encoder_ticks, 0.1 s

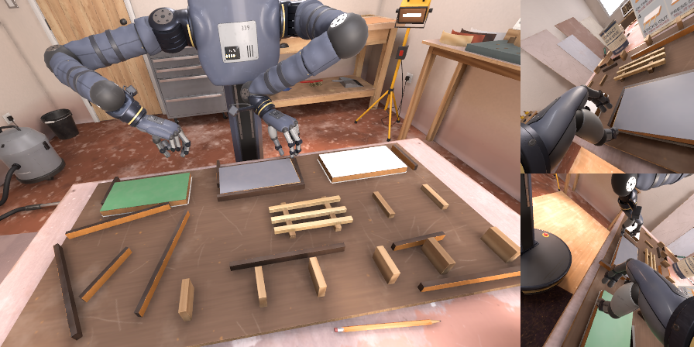R joints 55 77 -68 121 108 -60 -57, 373 -245 95, -1 0 -100, 0 100 0, 30, tips 15 24 124, 24 70 125, 6 70 125, -10 40 66, -21 39 60. L joints 91 6 -127 126 50 -115 162, 402 99 62, 28 20 -94, -77 -54 -34, 39, tips 15 -20 125, 24 -74 125, 6 -74 125, -10 -40 66, -22 -39 60. Torso joints 633. Base. Camera 1009 -45 482, -78 7 -63, 14 99 -6
2673,2925,1276,3419,3278,1361,1400,30,15,24,124,24,70,125,6,70,125,-10,40,66,-21,39,60,3079,2115,604,3479,2611,738,3889,39,15,-20,125,24,-74,125,6,-74,125,-10,-40,66,-22,-39,60,633,0,0,2048

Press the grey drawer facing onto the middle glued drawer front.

2673,2925,1276,3419,3278,1361,1400,30,16,25,124,24,70,125,6,69,125,-10,40,66,-22,39,59,3069,2112,597,3470,2603,741,3891,39,15,-20,125,24,-73,125,6,-74,126,-10,-40,65,-21,-39,60,633,0,0,2048
